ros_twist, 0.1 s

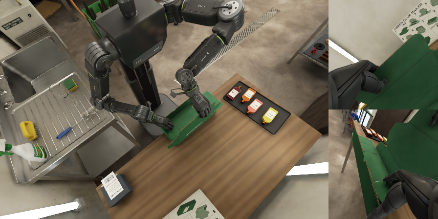R 365 -137 63, -1 4 -100, 80 60 1, 81, tips 13 -9 104, 18 86 105, 3 88 105, -11 88 102, -23 87 86. L 509 -13 261, 18 0 -98, -98 4 -18, 0, tips 14 -46 98, 17 -55 104, 3 -55 105, -10 -57 102, -23 -68 92. Base. Camera 664 -282 945, -38 21 -90, 65 75 -10

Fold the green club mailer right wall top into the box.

right_twist: {linear: {x: 0.000, y: 0.000, z: 0.000}, angular: {x: -0.02, y: -0.03, z: 0.05}}
right_gripper: {position: 0.081}
right_thumb: {thumb_x: 0.000, thumb_y: 0.000, thumb_z: 0.000}
right_index: {index_x: 0.000, index_y: 0.000, index_z: 0.000}
right_middle: {middle_x: 0.000, middle_y: 0.000, middle_z: 0.000}
right_ring: {ring_x: 0.003, ring_y: -0.017, ring_z: 0.007}
right_little: {little_x: 0.000, little_y: 0.000, little_z: 0.000}
left_twist: {linear: {x: 0.000, y: 0.000, z: 0.000}, angular: {x: 0.00, y: 0.00, z: 0.00}}
left_gripper: {position: 0.000}
left_thumb: {thumb_x: 0.000, thumb_y: 0.000, thumb_z: 0.000}
left_index: {index_x: 0.000, index_y: 0.000, index_z: 0.000}
left_middle: {middle_x: 0.000, middle_y: 0.000, middle_z: 0.000}
left_ring: {ring_x: 0.000, ring_y: 0.000, ring_z: 0.000}
left_little: {little_x: 0.000, little_y: 0.000, little_z: 0.000}
cmd_vel: {linear: {x: 0.000, y: 0.000}, angular: {z: 0.00}}
